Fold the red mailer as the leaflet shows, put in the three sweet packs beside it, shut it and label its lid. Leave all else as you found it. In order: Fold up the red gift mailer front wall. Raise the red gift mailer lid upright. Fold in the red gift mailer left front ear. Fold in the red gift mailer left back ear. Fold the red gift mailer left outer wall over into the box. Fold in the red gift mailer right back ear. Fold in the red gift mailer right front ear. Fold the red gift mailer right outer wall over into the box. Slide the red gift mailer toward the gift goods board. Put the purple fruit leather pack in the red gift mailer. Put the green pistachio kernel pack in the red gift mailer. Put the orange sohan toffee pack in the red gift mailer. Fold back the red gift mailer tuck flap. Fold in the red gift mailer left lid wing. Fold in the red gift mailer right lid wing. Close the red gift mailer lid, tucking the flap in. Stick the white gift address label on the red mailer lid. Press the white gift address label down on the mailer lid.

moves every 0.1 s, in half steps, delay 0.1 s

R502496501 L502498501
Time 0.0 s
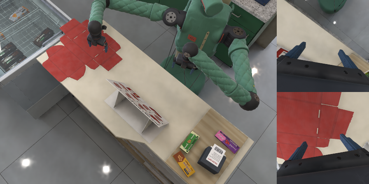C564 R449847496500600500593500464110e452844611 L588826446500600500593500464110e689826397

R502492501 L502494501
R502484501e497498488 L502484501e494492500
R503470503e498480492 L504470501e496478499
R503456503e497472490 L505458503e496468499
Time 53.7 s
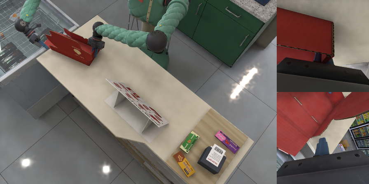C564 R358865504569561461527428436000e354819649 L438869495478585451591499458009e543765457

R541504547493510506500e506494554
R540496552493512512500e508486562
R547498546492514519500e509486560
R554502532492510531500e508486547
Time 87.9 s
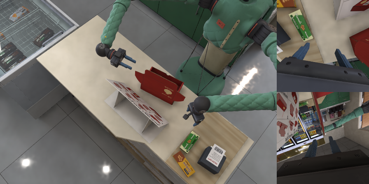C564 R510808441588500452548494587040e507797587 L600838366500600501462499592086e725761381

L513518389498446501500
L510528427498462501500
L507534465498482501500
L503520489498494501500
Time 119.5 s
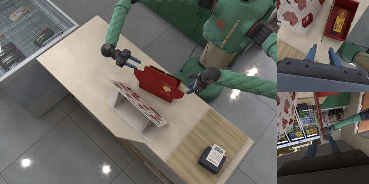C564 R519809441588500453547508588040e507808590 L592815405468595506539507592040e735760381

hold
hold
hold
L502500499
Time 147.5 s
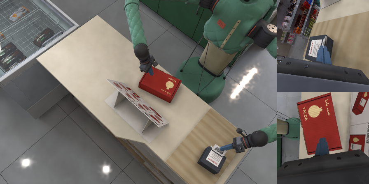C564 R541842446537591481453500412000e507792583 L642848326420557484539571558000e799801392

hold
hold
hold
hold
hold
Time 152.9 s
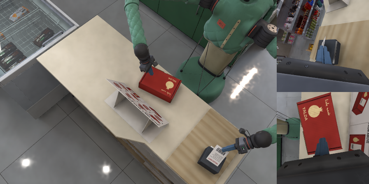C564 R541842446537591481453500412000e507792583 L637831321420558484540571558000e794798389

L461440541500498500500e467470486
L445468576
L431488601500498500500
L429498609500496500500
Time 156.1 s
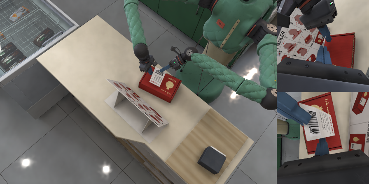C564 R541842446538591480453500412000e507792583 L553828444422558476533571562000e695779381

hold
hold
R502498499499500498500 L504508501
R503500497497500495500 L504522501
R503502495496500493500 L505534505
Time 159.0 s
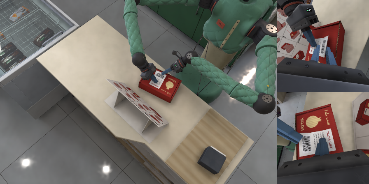C564 R550854438558576470453500411000e507807580 L563848451424559475534570563020e695790379

L590460456517486471500e578442490
R504502499 L601458443520484464500e589442493
R505496503 L602456438519482460540e590446495
R512486513 L597452436517482454500e575448501
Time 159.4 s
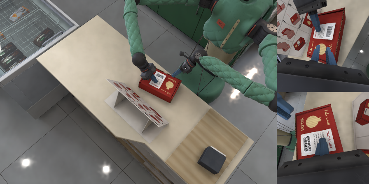C564 R550854438557576470453500412000e507806580 L582839441441577476540554574020e714777378

R518476528 L593446430517484446500e558448508
R522482544 L586444432516486444500e541456508
R525496549 L578446436514486449500e525468508
R520510536 L558458454509490463500e510480506
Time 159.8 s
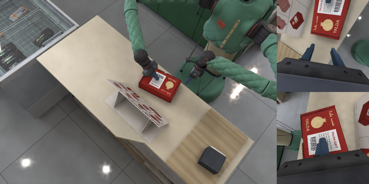C564 R553852445557576470453500412000e507805588 L601829426477595481546528584060e726766379

R510518516 L533476475505494478500
R505516505500500500500 L513490488503496489500
R502500501 L505496497
R499470502501500502500 L504498499499500498500
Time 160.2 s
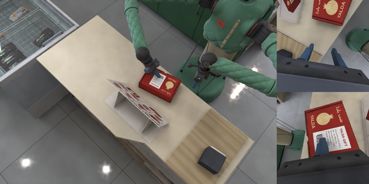C564 R555855448557576470453500412000e506806590 L606825421491598485545518587060e727765380

R493440506503500505540
R469424516508500514540
R439420528512500524540
R417426538516500531539e504438501
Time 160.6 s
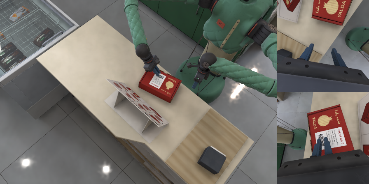C564 R550843450551581473453500412032e507797592 L607825421492598484546518587060e727765380

R404432544520500536500e506434500
R398434545520500538500e508438498
R402438544520500536500e508446498
R421448537516500531500
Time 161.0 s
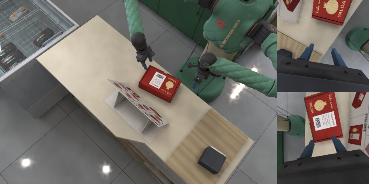C564 R529829460529595485453500412060e508783595 L607825421492598484546518587060e727765380

R446462524512500522500
R471478514508500514500 L502498501
hold
hold
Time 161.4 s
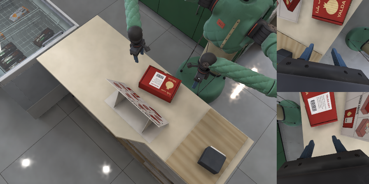C564 R519822464516598492453500412060e509779595 L606825421492598484546518587060e727765380

R502496501
hold
hold
R506496498
L504498499
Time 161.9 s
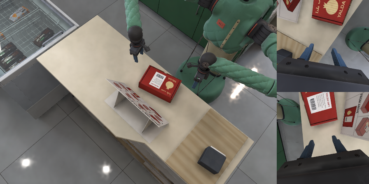C564 R519822464515598492453500412060e509779595 L606825421492598484546518587060e727765380

hold
R504496501 L504498499
hold
hold
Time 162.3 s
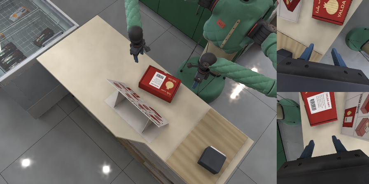C564 R519822464515598492453500412060e509779595 L607825421492598484546518587060e727765380

hold
hold
hold
hold
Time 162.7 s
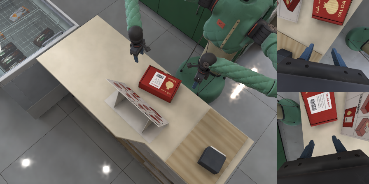C564 R519822464515598492453500412060e509779595 L607825421492598484546518587060e727765380

hold
hold
hold
hold
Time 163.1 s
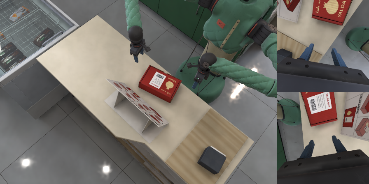C564 R519822464515598492453500412060e509779595 L607825421492598484546518587060e727765380

done
